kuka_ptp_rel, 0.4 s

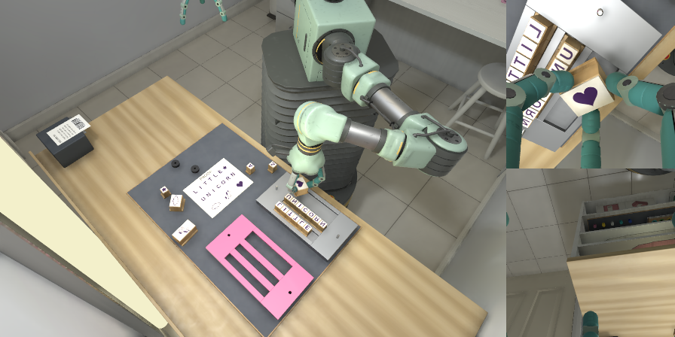R joints 111 36 -79 107 -117 136 115, 423 -158 236, 0 0 -100, 0 100 0, 142, tips 0 -82 147, 71 41 147, -71 41 147. L joints 83 113 -70 137 -121 118 -93, 198 487 94, 5 4 -100, 22 -97 -3, 33, tips 0 24 146, 22 -12 146, -22 -12 147. Torso joints 260. Base. Camera 383 967 882, -6 -57 -82, -99 13 -1

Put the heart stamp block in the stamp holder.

R: PTP_REL {A1 0.01, A2 -0.02, A3 -0.06, A4 -0.11, A5 -0.01, A6 -0.01, A7 -0.09}
L: PTP_REL {A1 1.78, A2 9.41, A3 -5.55, A4 -3.74, A5 -1.15, A6 -4.34, A7 5.05}
L: GRIP(18.8)
